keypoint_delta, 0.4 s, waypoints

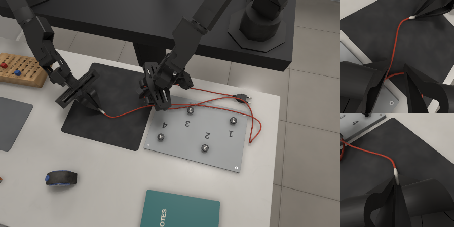R -260 649 284, 47 78 -41, -63 -3 -78, 5. L -105 624 299, -51 86 -9, -30 -8 95, 24. Camera 1467, -3 93 37, 100 3 0

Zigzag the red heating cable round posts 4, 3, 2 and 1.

R500500500497500496503500504 L498509497
